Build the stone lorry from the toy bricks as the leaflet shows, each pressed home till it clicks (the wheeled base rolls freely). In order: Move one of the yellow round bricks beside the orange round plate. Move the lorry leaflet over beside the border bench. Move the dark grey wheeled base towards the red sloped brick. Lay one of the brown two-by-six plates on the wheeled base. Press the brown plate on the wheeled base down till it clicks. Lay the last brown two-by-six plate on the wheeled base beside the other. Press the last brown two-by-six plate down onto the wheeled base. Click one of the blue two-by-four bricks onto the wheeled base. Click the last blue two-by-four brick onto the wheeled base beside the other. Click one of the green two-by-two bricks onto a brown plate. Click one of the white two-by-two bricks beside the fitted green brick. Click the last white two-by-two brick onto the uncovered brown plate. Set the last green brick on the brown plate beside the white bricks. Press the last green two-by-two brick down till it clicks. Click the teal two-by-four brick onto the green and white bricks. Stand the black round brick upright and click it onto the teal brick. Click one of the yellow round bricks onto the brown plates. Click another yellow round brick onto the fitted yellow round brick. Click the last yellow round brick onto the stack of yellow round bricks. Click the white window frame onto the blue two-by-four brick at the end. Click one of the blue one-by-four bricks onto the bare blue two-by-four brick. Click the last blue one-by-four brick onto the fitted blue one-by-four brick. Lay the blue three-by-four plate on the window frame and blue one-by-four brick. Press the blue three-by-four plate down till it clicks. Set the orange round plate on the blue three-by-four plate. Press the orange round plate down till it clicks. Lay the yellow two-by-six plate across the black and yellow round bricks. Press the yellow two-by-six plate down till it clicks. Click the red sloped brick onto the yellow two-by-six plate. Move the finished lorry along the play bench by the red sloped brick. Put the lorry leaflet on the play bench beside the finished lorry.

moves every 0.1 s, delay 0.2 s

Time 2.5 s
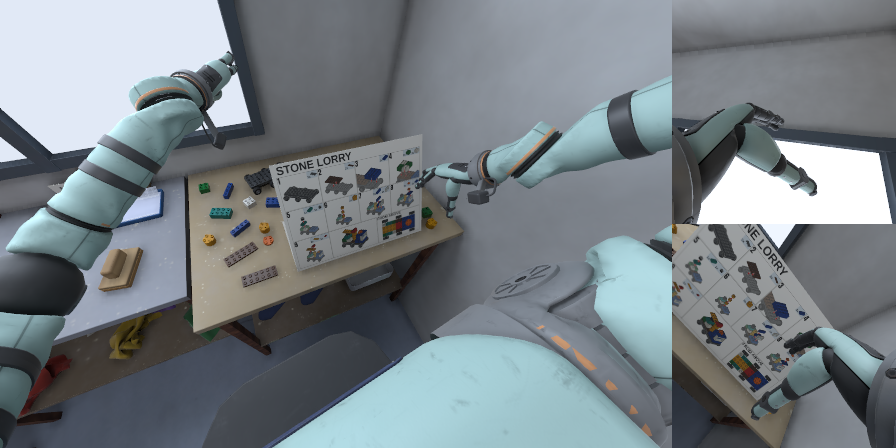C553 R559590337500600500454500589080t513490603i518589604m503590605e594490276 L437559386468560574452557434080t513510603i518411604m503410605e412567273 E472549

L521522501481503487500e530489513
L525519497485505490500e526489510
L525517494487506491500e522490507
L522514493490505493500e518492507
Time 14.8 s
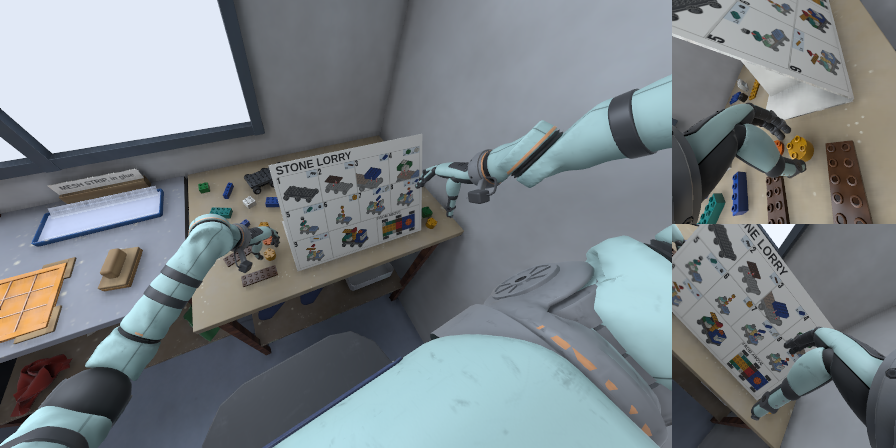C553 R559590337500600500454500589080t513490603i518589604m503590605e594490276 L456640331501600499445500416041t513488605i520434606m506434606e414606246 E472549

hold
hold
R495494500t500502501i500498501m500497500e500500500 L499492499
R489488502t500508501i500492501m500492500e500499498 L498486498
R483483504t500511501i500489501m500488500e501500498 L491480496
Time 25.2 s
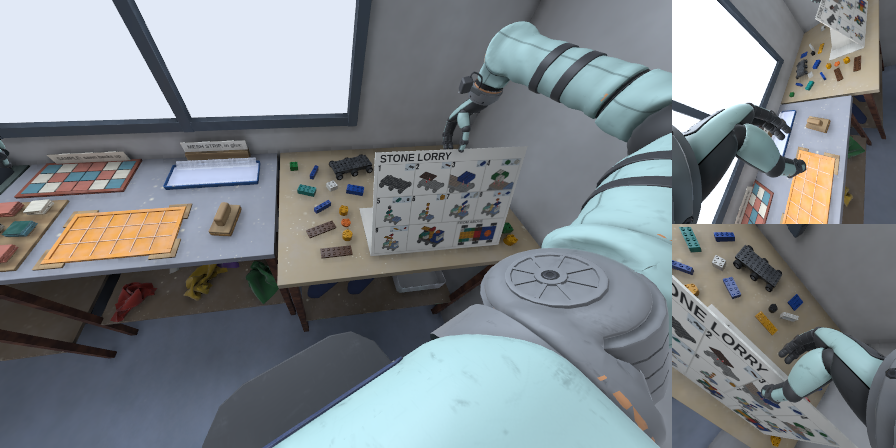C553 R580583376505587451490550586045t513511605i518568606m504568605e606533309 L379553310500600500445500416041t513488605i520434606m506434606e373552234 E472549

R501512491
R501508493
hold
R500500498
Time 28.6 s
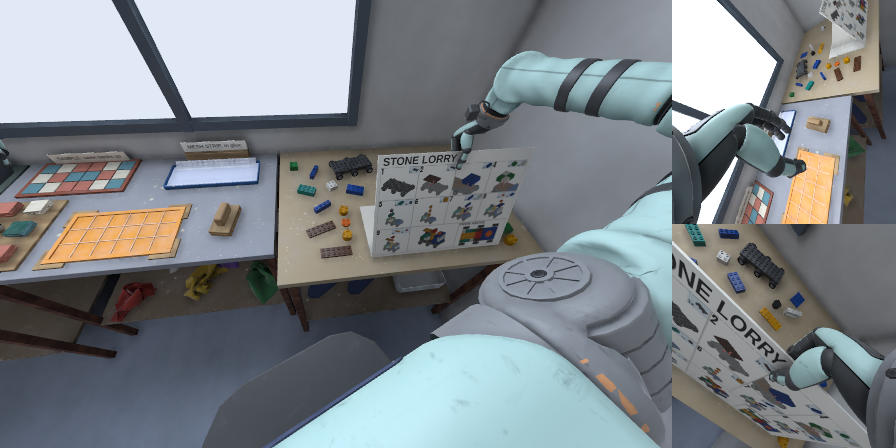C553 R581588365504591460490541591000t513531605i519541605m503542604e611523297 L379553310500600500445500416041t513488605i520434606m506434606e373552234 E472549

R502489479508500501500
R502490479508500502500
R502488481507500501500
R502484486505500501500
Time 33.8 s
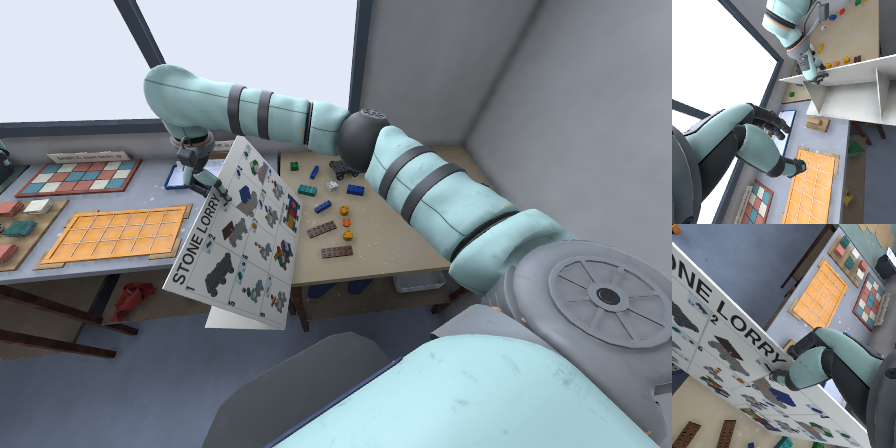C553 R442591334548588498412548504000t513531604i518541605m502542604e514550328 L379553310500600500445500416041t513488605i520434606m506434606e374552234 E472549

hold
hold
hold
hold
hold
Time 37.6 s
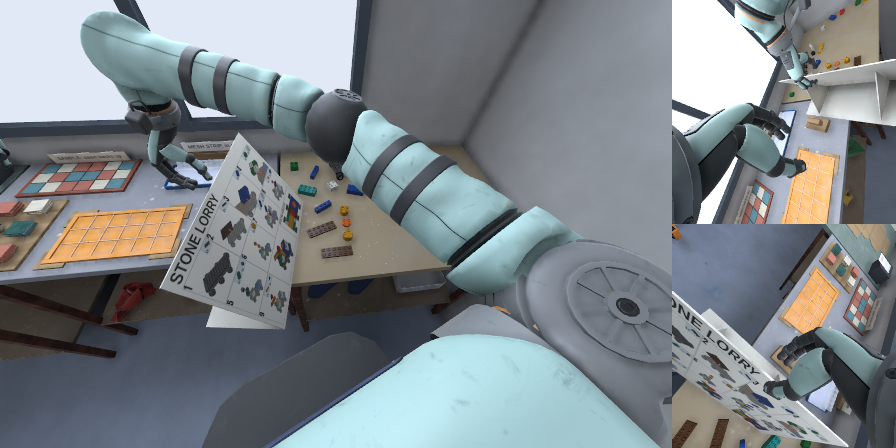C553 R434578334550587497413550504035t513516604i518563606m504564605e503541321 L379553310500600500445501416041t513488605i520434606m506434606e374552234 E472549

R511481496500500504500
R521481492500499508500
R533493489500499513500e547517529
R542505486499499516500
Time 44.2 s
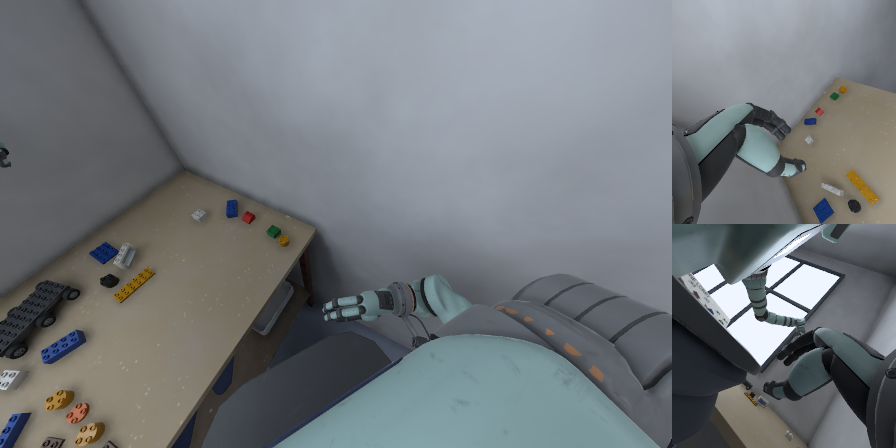C553 R503611278414550489450414494035t513516604i518563606m504564605e603602239 L379553310500600500445500416041t513488605i520434606m506434606e373552229 E472549

B510488468
B506493482
hold
hold
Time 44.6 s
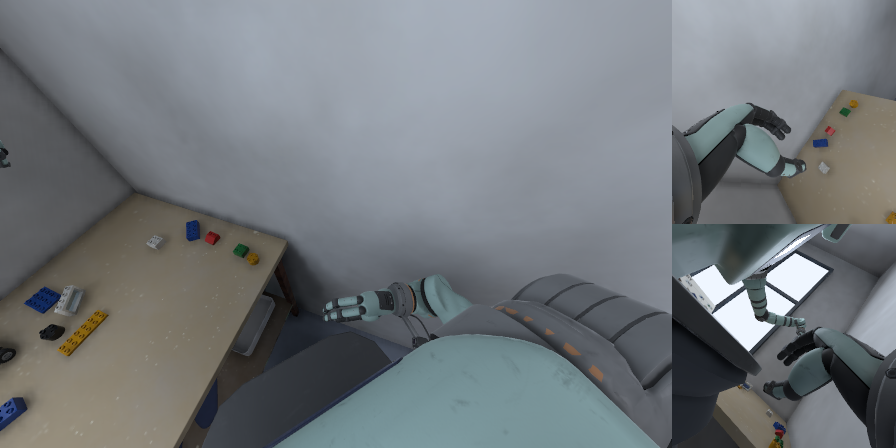C553 R503611278414550488450413494035t513516604i518563606m504564605e603602237 L379553310500600500445500416041t513488605i520434606m506434606e373552232 E472549

hold
hold
hold
hold
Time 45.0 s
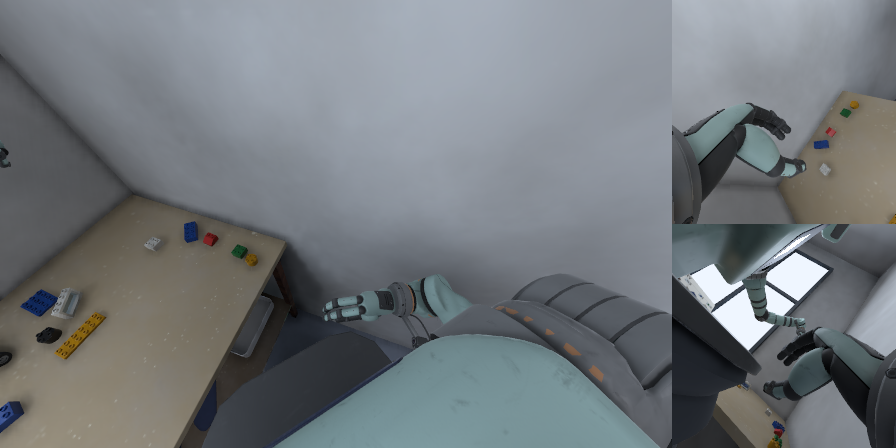C553 R503611278414550489450414493035t513516604i518563606m504564605e604602239 L379553310500600500445501416041t513488605i520434606m506434606e374552235 E472549

hold
hold
hold
E504499
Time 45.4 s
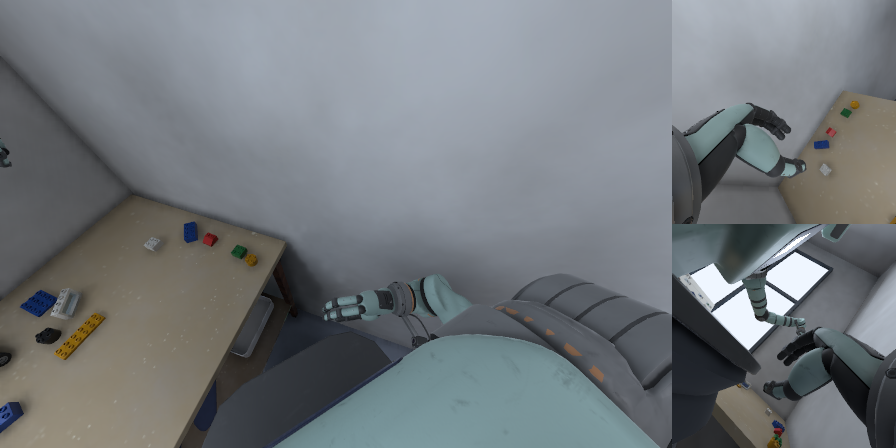C553 R503611278414550489450414493035t513516604i518563606m504564605e604602238 L379553310500600500445500416041t513488605i520434606m506434606e374552234 E472549

E522495
E551490
E584483
E613477
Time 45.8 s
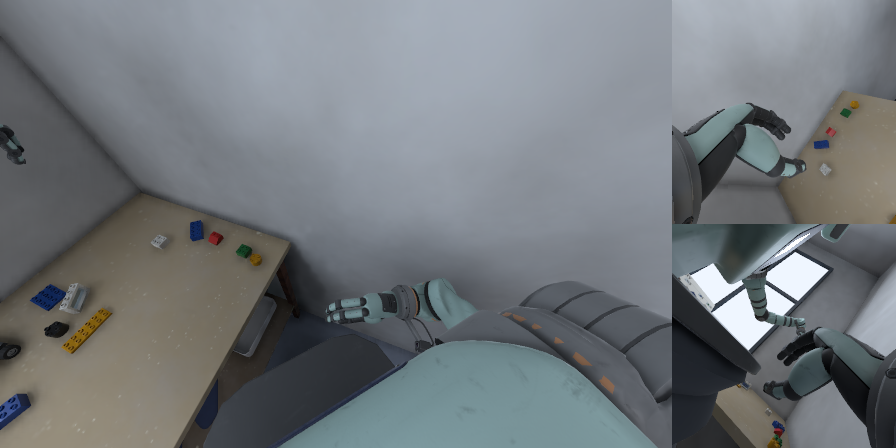C553 R504611278414550491450414495035t513516604i518563606m504564605e604602236 L381553313500600500443500418041t513488605i520434606m506434606e374552238 E474549

E634472
E644470
E643471
E629474
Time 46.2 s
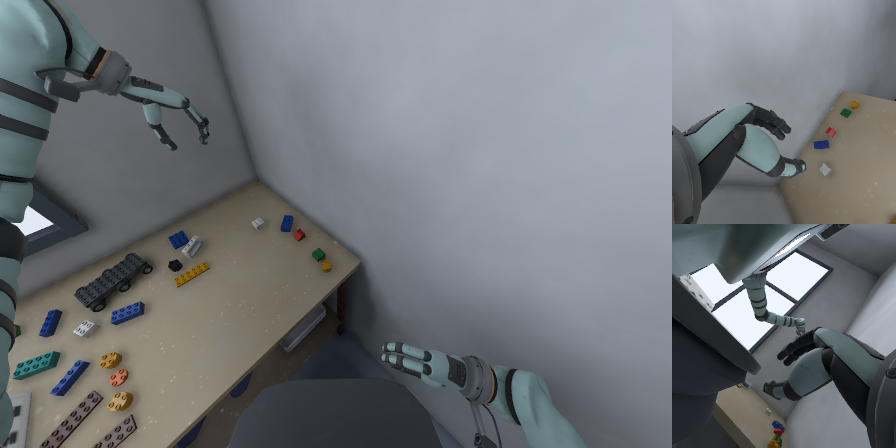C547 R527613268421550534454414520035t513516604i518563606m504564605e594604182 L437555359500600500410500456041t513488605i520434606m506434606e394554297 E504543

E605478
E572485
hold
hold
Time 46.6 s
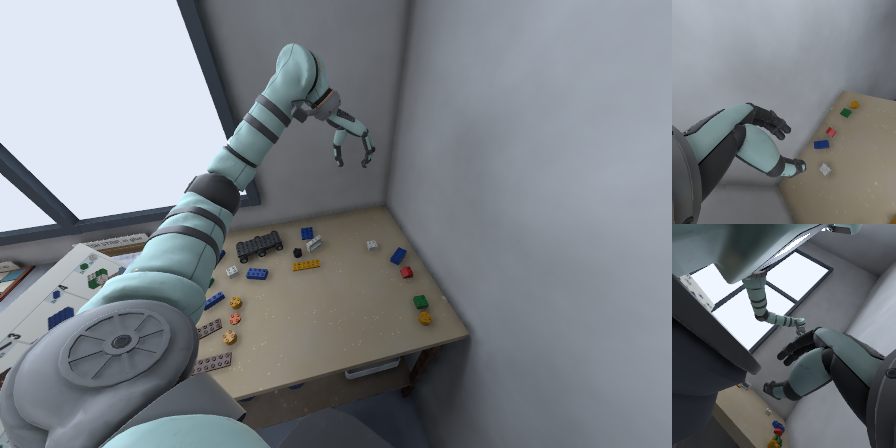C540 R543615246450550570471414541035t513516604i518563606m504564605e555607138 L513558371500600500400500509041t513488605i520434606m506434606e444556340 E535536

hold
hold
hold
hold
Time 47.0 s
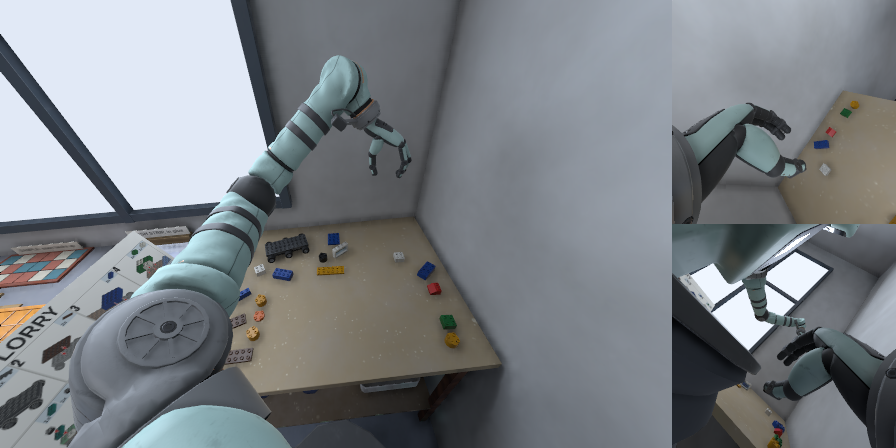C539 R545616242456550575475414543035t513516604i518563606m504564605e547607133 L526558369500600500402500518041t513488605i520434606m506434606e455557345 E540535

hold
L495502500500497500500t500504500i500496500m500495500
L489507502500493500500t500510500i500491500m500490500
L480513506500488500500t500515500i500486500m500485500
L471520509500482500500i500488500m500488500
L465525511500478500500
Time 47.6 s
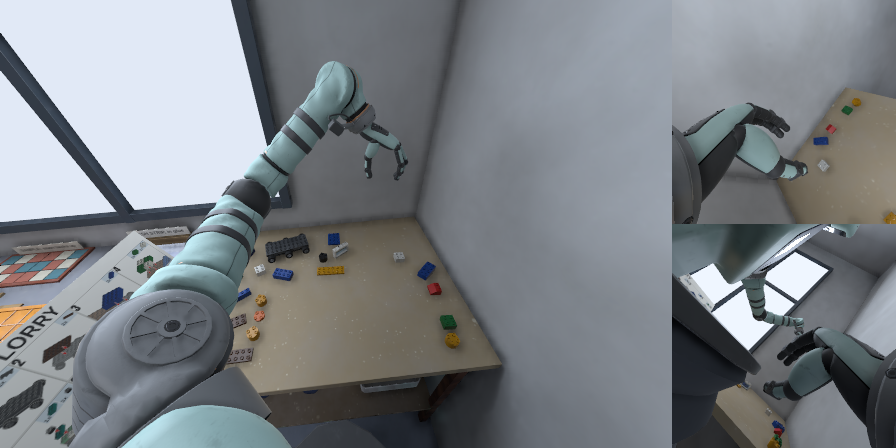C538 R545616242456550575475414543035t513516604i518563606m504564605e547607133 L524560370500600500401500513048t512491605i520430606m506430606e451558344 E540535

L462528513500475500500
L461529513500475500500e460518484
L461529512500475500500
L461529513500474501500
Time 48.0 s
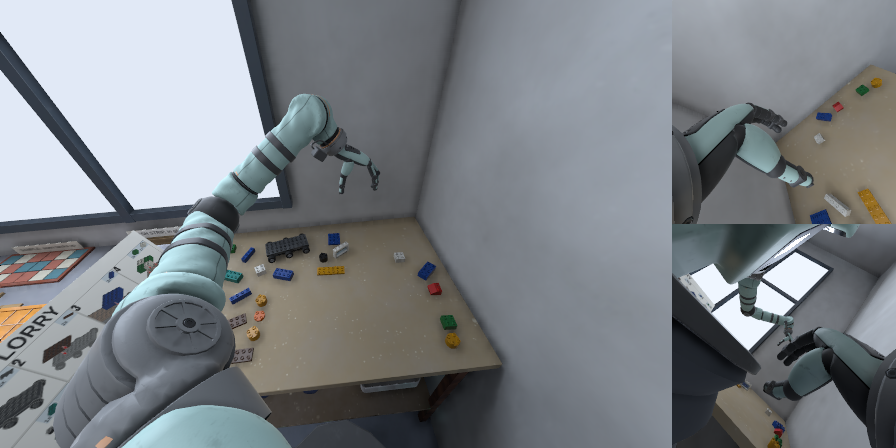C539 R545616242456550575475414543035t513516604i518563606m504564605e547607133 L508573376501600500403501476072t512503605i520418606m506418606e434565340 E540535

L462529513500475501500
L462530512500475500500e472512480
L462530512500475501500e476514480
L462531512500475501500
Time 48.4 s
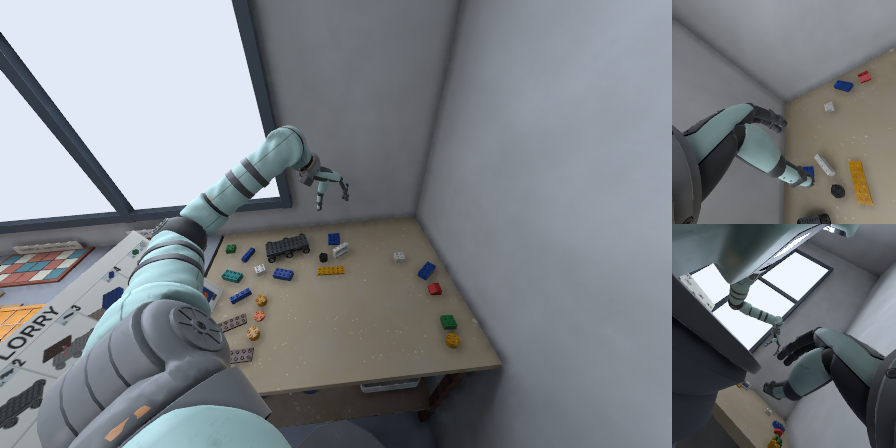C538 R545616242456550575475414543035t513516604i518563606m504564605e547608133 L491587382501600500419500441073t512503605i520418606m506418606e418571332 E540535

L463532512501476501500
L465533512501476501500
L466534512500476501500
L465534512500477500500e494518486
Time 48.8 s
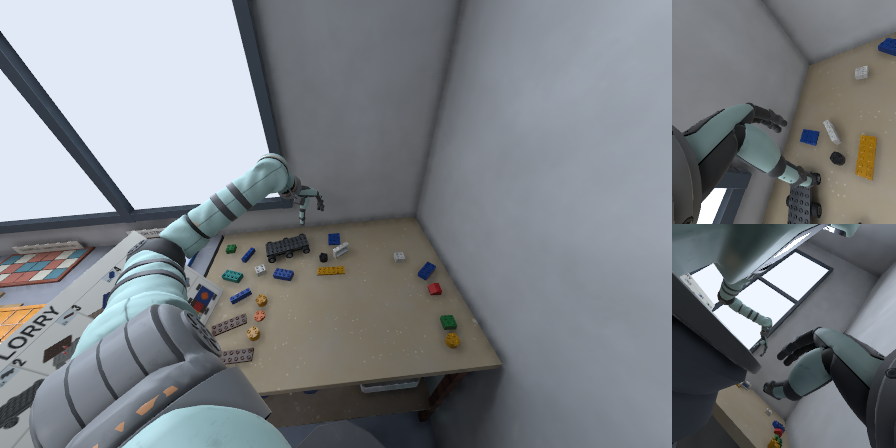C538 R545616242456550575475414543035t513516604i518563606m504564605e547608134 L476599388501600500443500418073t512503605i520418606m506418606e409577323 E540535

L465534512500477500500
L466534512500477501500
L466535511500477501500
L466535511500477501500
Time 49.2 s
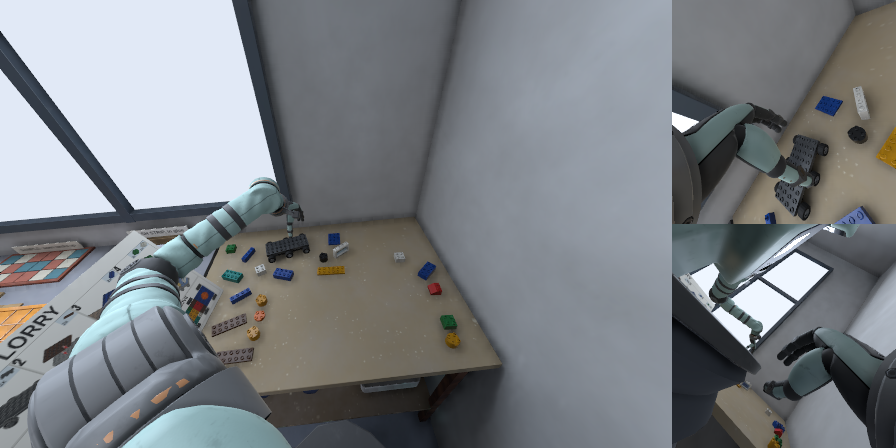C538 R545616242456550575475414543035t513516604i518563606m504564605e547608133 L458617394501600500480500402073t512503605i520418606m506418606e405583317 E540535

L467534512500477501500
L469532511500478500500
L474528509500481500500
L482519506500487501500
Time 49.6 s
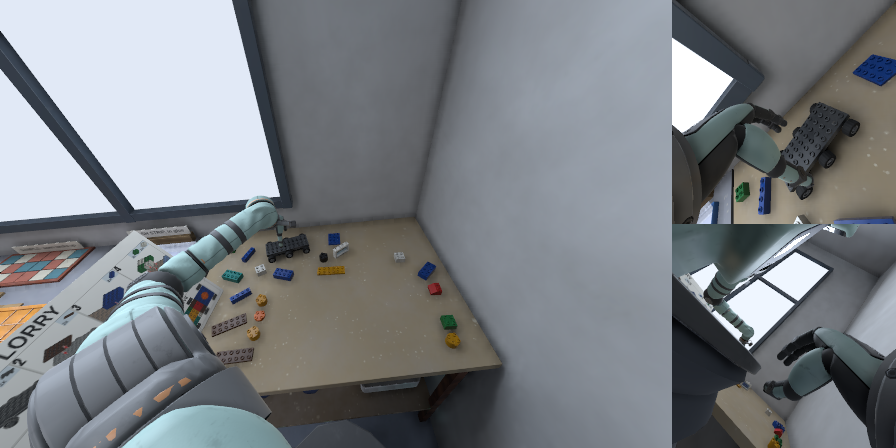C538 R545616242456550575475414543035t513516604i518563606m504564605e547608133 L443632400500600500514500401073t512503605i520418606m506418606e406590314 E540535

L490511503500492501500
L496505501
L500500500
hold
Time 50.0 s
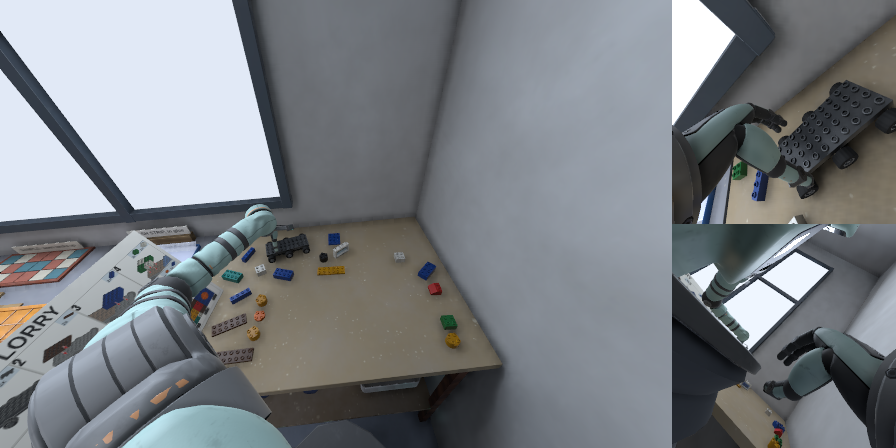C539 R545616242456550575475414543035t513516604i518563606m504564605e547608133 L435640402500600500532500405073t512503605i520418606m506418606e409594313 E540535

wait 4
L501498500
hold
L501498499
L501498499
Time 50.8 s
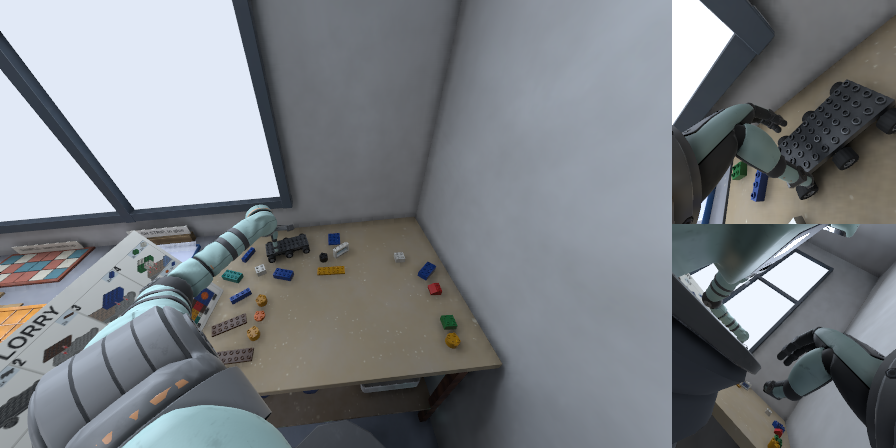C538 R545616242456550575475414543035t513516604i518563606m504564605e547608133 L435640402500600500532500405073t512503605i520418606m506418606e409594314 E540535

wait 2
L502500500
L503504501
L503509501
L503511501
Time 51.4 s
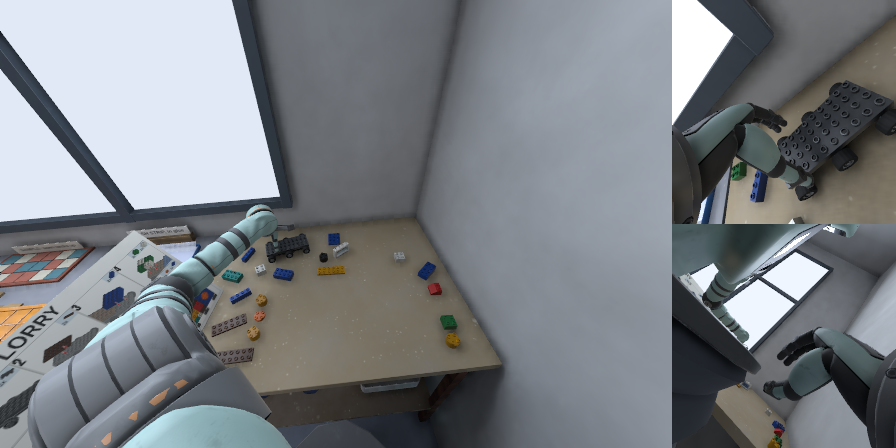C538 R545616242456550575475414543035t513516604i518563606m504564605e547608133 L436641403500600500532500405073t512503605i520418606m506418606e410594314 E540535

L502509501
L501506499
L500503499
L500500499
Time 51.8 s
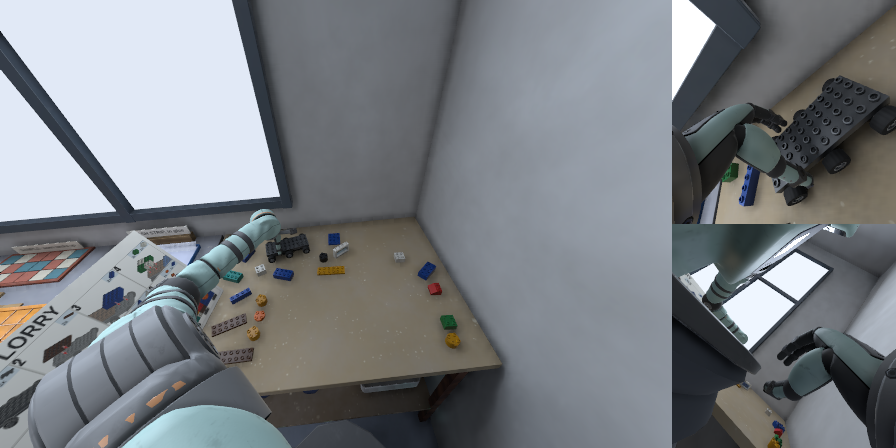C538 R545616242456550575475414543035t513516604i518563606m504564605e547607133 L437646403500600500532500405073t512503605i520418606m506418606e412596314 E540535

hold
Lt500498500i500501500m500502500
Lt500496500i500503500m500504500
hold
Lt500497500i500503500m500504500
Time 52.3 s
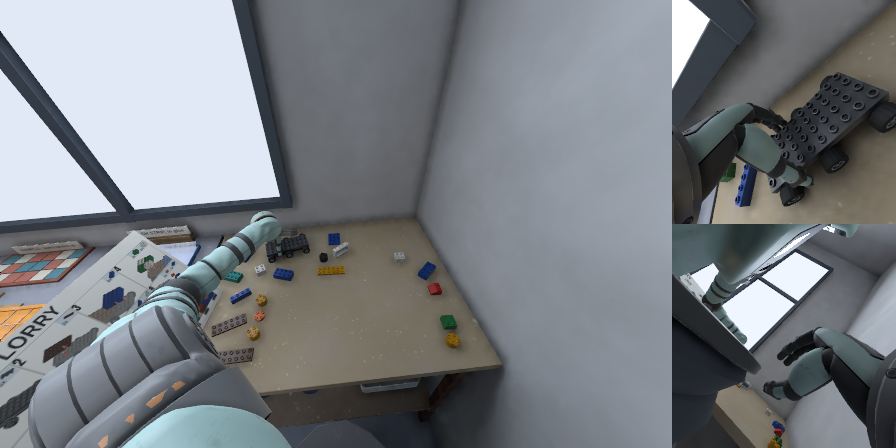C538 R545616242456550575475414543035t513516604i518563606m504564605e547608133 L437647403500600500532500405072t513503605i520418606m506418606e412597314 E540535

Lt500497500i500503500m500504500
Lt500497500m500504500
Lt500497500i500503500m500505500
Lt500502500m500500499
Li500503500
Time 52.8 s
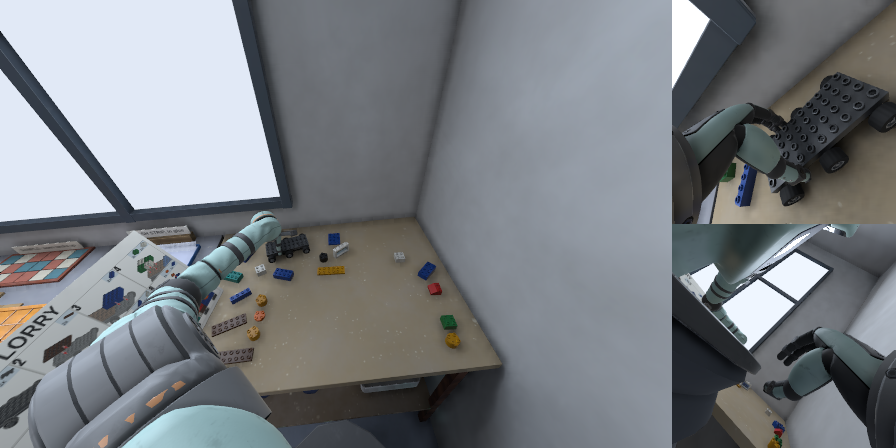C538 R545616242456550575475414543035t513516604i518563606m504564605e547608133 L437647403500600500532500405062t513498605i520423606m506424606e412597314 E540535

hold
Lt500501500i500499500
Lt500490501i500502500m500505500
Lt501479500i499508500m499510499
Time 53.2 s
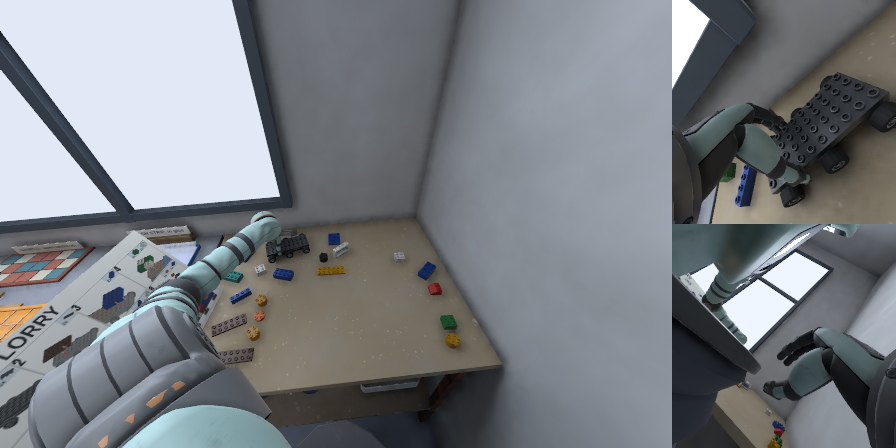C539 R545616242456550575475414543035t513516604i518563606m504564605e547608133 L437647403500600500532500405063t513500605i520425606m506424605e412597314 E540535

Lt501471497i499513499m499514498
hold
Li499513500m500515498
hold
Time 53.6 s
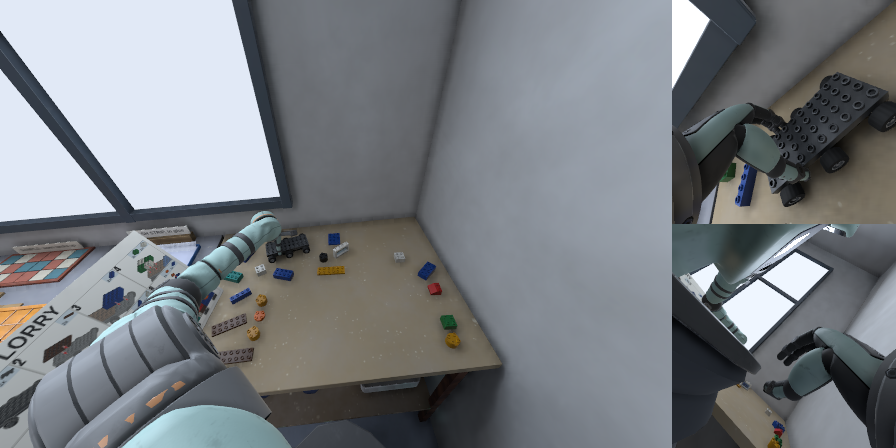C538 R545616242456550575475414543035t513516604i518563606m504564605e547608134 L437647403500600500532500405058t513496605i520426606m505426605e412597314 E540535

hold
L500494499
L500490499
L501484498
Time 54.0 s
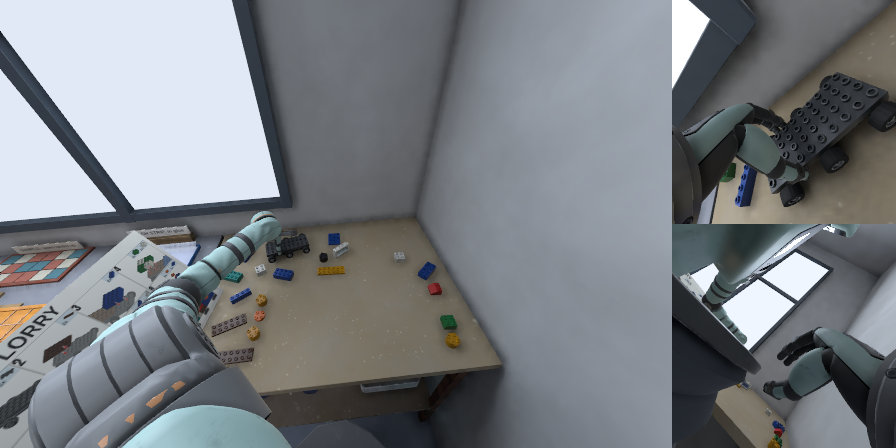C538 R545616242456550575475414543035t513516604i518563606m504564605e547608133 L437647403500600500532500405058t512496605i520426606m505426605e412597314 E540535

L503480495
L509483488
L516489480501501500500
L521495472500502500500
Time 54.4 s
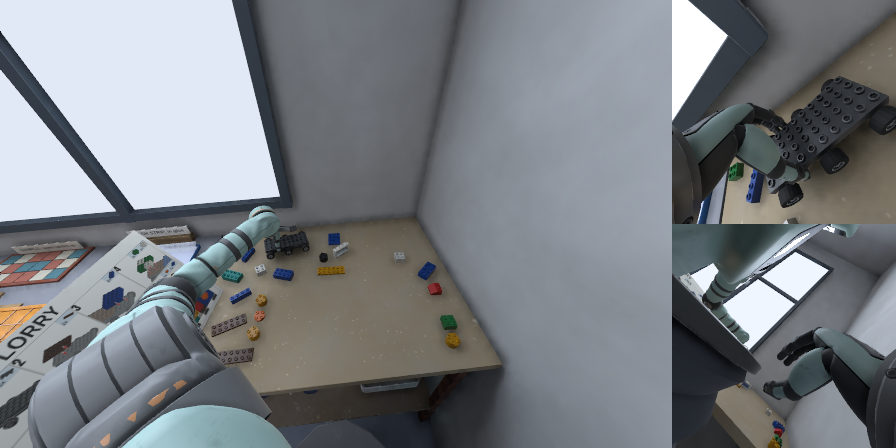C539 R545616242456550575475414543035t513516604i518563606m504564605e547608133 L438641402500600500532500405058t512497605i519426606m505426605e411595314 E540535

L525497468500503500500
L527498466500503500500
L527498465500503499500
L527499464499503499500
